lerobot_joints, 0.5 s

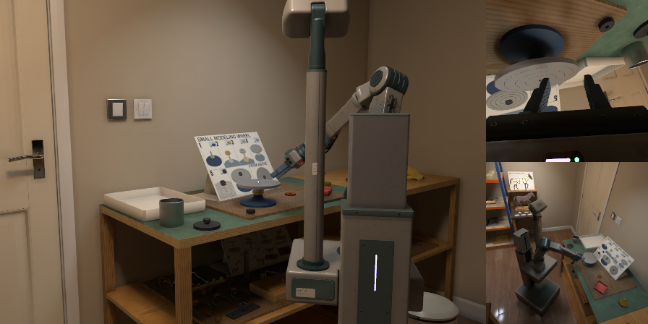R joints 34 25 64 121 46 33 -89, 440 306 143, 0 78 -63, -97 16 19, 50. Torso joints 388. Base. Camera -1281 130 419, 98 17 -13, 17 -98 0
{"j1.pos": 33.8, "j2.pos": 24.9, "j3.pos": 63.9, "j4.pos": 120.7, "j5.pos": 46.4, "j6.pos": 33.3, "j7.pos": -88.5, "grip.pos": 45, "t1.pos": 388.3, "forward.pos": 0.0, "left.pos": 0.0, "turn_left.pos": 0.0}

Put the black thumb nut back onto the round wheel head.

{"j1.pos": 11.2, "j2.pos": 15.0, "j3.pos": 56.1, "j4.pos": 117.0, "j5.pos": 15.5, "j6.pos": 35.6, "j7.pos": -87.2, "grip.pos": 45, "t1.pos": 388.2, "forward.pos": 0.0, "left.pos": 0.0, "turn_left.pos": 0.0}
